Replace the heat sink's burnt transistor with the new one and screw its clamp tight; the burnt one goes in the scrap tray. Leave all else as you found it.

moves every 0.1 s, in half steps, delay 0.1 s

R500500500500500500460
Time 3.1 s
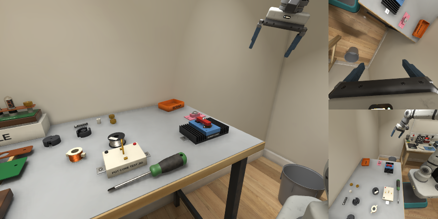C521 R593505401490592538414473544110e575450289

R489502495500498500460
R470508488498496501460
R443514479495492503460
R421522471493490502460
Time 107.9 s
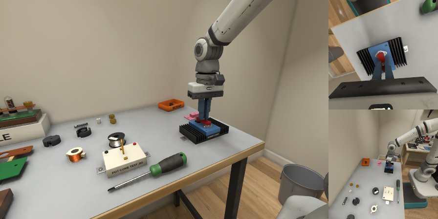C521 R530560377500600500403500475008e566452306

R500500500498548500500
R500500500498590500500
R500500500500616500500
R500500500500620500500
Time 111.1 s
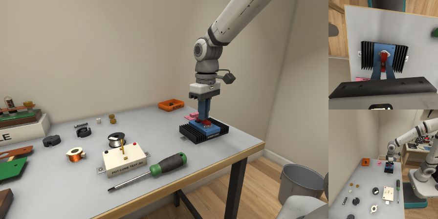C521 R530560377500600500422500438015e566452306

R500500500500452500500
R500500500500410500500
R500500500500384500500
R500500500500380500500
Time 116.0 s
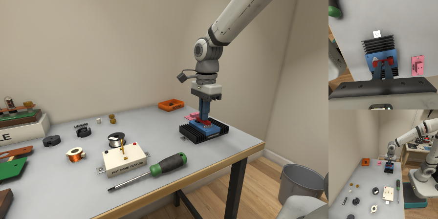C521 R531560377500600500484500599007e566452306

R500500500498620500500
R500500500498622500500
R500500500498622500500
R500500500500622502500
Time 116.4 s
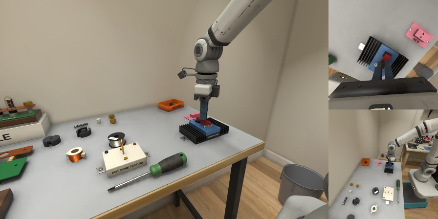C521 R531560377500600500562500578007e565452306

R500500500500620502500
R500500502500620502500
R500500502500622500500
R500500502500622500500
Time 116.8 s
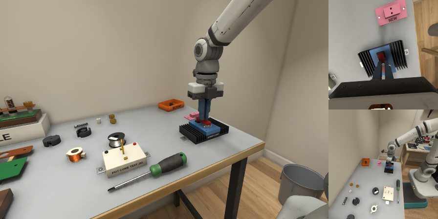C521 R530560377500600500600500507007e566452306

R500500502500622500500
R500500502500620502500
R500500500500622502500
R500500500500622500500
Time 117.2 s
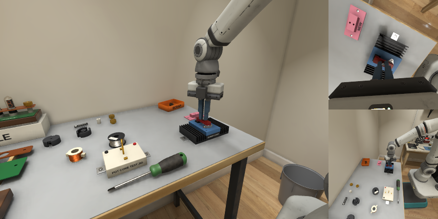C521 R530560377500600500572500430007e566452306

R500500500500622500500
R500500500500620500500
R500500500500620500500
R500500500500622500500
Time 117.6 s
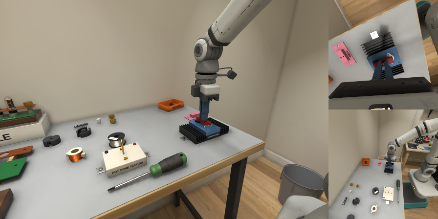C521 R530560377500600500507500400007e565452306

R500500500500622502500
R500500500500614502510
R500500500500574500508
R500500500500532500500
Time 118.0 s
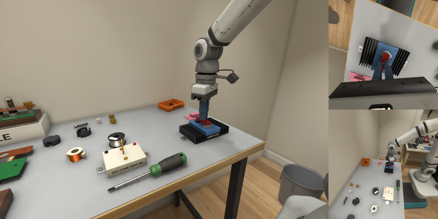C521 R530560377500600500426500433014e566452306

hold
R500498500500492500500
R500500500500452500500
R500500500500410500500
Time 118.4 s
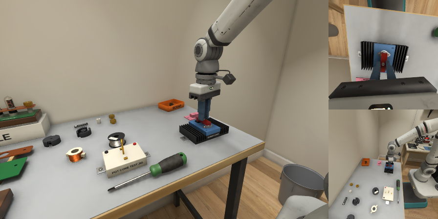C521 R530560377500600500425500434015e566452306

R502500500500386500500
R500498500500380498500
R500500500500378498500
R500500500500378500500
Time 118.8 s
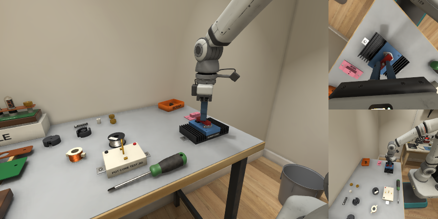C521 R531560377500600500481500402015e566452306

R500500500500378500500
R500500500500378500500
R500500500500378500500
R500500500500380500500
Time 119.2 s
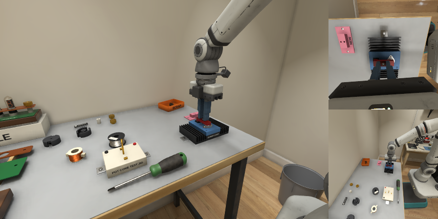C521 R530560377500600500569500428015e565452306

R500498500500380500500
R500498500500378500500
R500500500500378500500
R500500500502378500500
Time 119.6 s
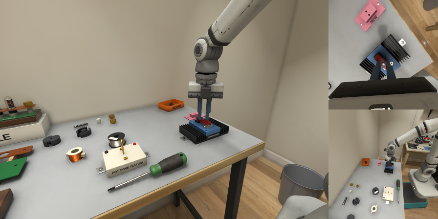C521 R530560377500600500600500502015e565452306

R500500498502380499500
R500500500502380499500
R500500500500378498500
R500500500500378500500
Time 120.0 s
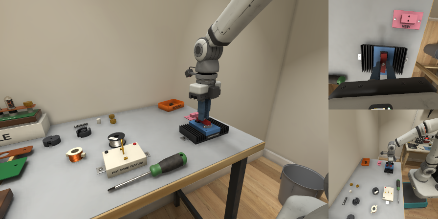C521 R530560377500600501573500568015e566452306

R500498500500378500500
R500500500500380500500
R500500500500380498500
R500500500500378498500
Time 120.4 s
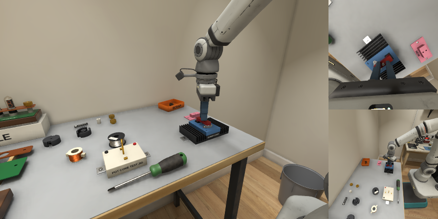C521 R530560377500600500488500599015e565452306

R500498500500378500500
R500500500500378500500
R502500500502380500500
R500500500502378500500
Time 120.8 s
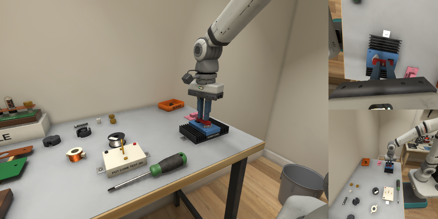C521 R530560377500600500418500557015e565452306

R500498500500378500500
R500500500500386500500
R500500500500426500500
hold
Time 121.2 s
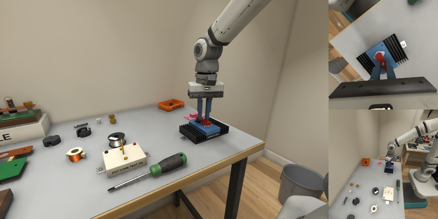C521 R530560377500600500401500489015e565452306

R500500500500494500500
hold
hold
hold
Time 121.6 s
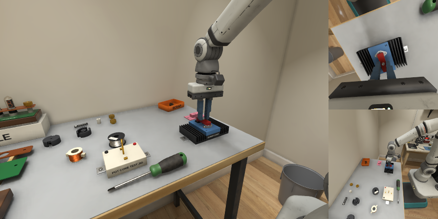C521 R530560377500600500403500475015e566452306

R500498500500500500485
hold
hold
R500500500
R500500500500526500500
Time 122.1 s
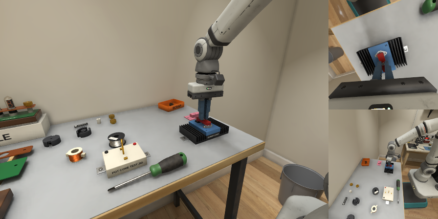C521 R530560377500600500403500475008e566452306

R500500500500570500500
R500500500500606500500
R500500500500618500500
R500500500500620500500
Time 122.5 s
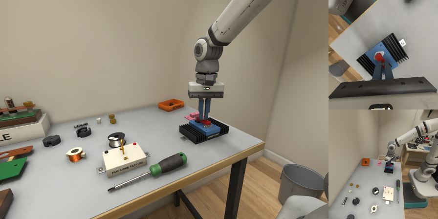C521 R531560377500600500403500526007e566452306

R500500500500622500500
R500500500500622502500
R500500500500622502500
R500500500500622502500
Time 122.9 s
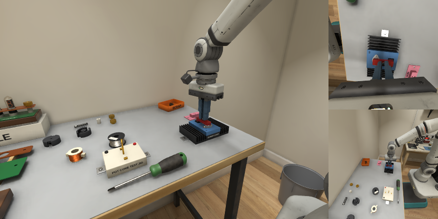C521 R531560377500600500454500589007e566452306

R500500500498622500500
R500500500498620500500
R500500500500620500500
R500500502500622500500
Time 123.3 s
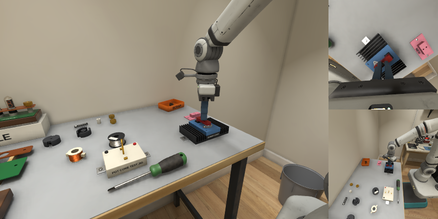C521 R531560377500600500535500594007e566452306

R500500502500622502500
R500500502500622502500
R500500502500622502500
R500500502500620500500
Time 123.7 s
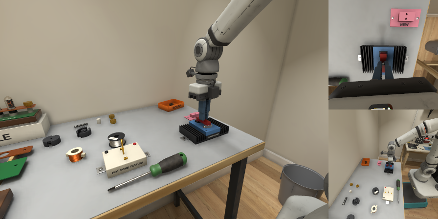C521 R531560377500600500589500546007e566452306

R500500502500620500500
R500500502500622500500
R500500502500622500500
R500500502500622500500
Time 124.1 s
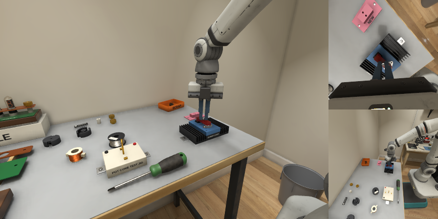C521 R530560377500600500590500455007e565452306

R501500502500620500500
R501500502500622500500
R502500500500622500500
R502500500500622500500
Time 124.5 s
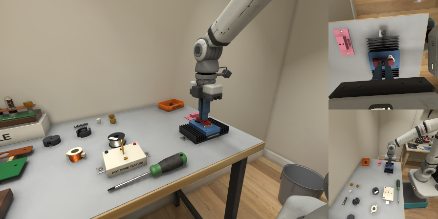C521 R530560377500600500527500404007e565452306

R502500500500622500500
R500500500500622500500
R500500500500622500500
R500500502500596500510
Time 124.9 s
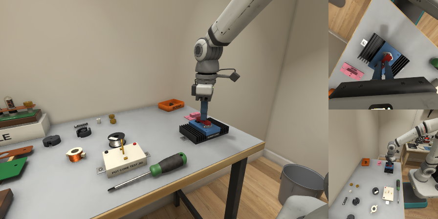C521 R530560377500600500447500415008e565452306

R500500500500552500507
hold
hold
hold
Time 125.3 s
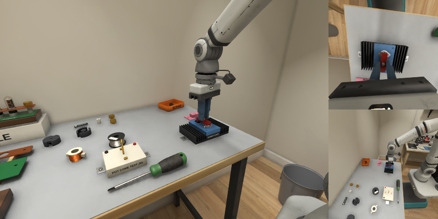C521 R530560377500600500422500437015e565452306

hold
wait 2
R500480500
R499460498500498500537
R491448487500490498500
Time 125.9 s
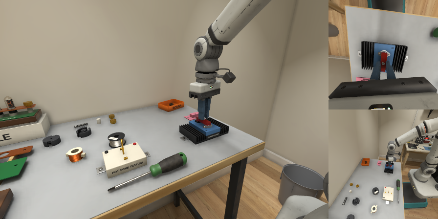C521 R530557377500600500422500437015e566452304

R484454473500480498500
R474470463499470496500
R473486454499464496500
R469498453498462493500
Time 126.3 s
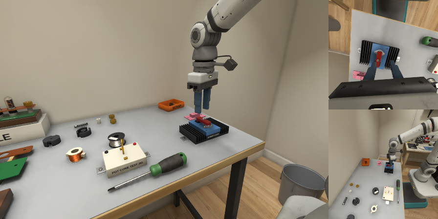C521 R526550370503600500435502424049e568451299

R469500451499460496500
R469500453499460496500
R469500451499460496500
R469500453498462493500
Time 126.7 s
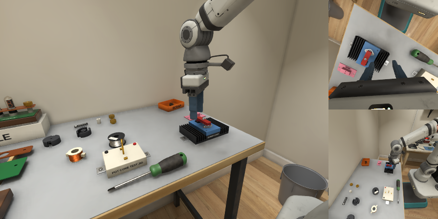C521 R521550362506600501456503410052e569451296

R467500452497462495500
R467500452497462495500
R469500451499460496500
R469500451499460496500
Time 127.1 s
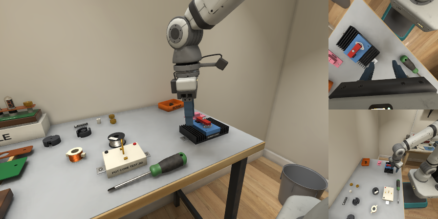C521 R513550351510599502485504401052e569450293

R469500453499462496500
R469500453497462495500
R469500453497462495500
R469500453497460495500
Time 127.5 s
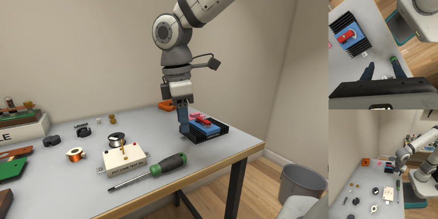C521 R507550341513599504512502401052e568450292

R468500455499462496500
R468500455499462496500
R470504455499464496500
R476522465499472496500
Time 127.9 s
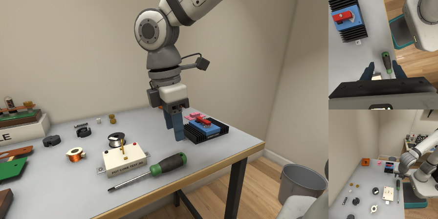C521 R500551332515599507538501407052e567450292

R483540477499482498500
R492548490499490498500
R497542497
R500526500
